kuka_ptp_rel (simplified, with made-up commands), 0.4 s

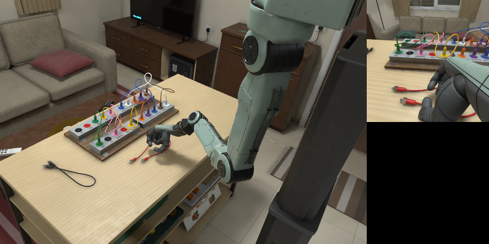R joints 37 -2 90 45 -64 -23, 525 -111 41, 15 52 -84, 97 -26 1, 8, tips 22 37 129, 24 76 131, 8 52 89, -13 48 80. Torso joints 770. Base. Camera -118 680 931, 43 -69 -58, -81 -58 9

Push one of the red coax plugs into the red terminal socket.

PTP_REL {A1 0.31, A2 0.56, A3 -1.36, A4 2.20, A5 -1.27, A6 -3.13}
GRIP(7.6)
